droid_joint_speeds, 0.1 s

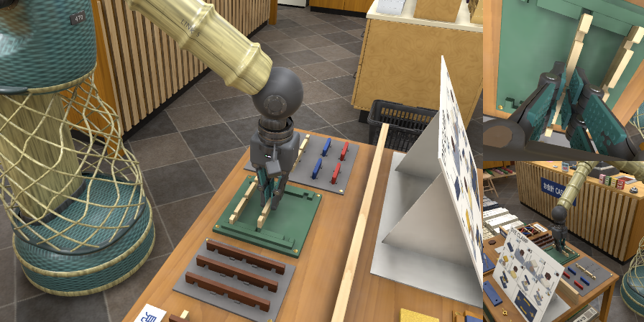R joints 119 23 19 75 -33 -51 103, 902 -329 44, 1 5 -100, -100 2 -1, 7. Torso joints 598. Camera 1062 -937 575, -28 76 -58, 93 36 2

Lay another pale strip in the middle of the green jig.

[-0.05, 0.00, -0.01, -0.03, 0.01, 0.03, -0.03, 1.00, 0.000]
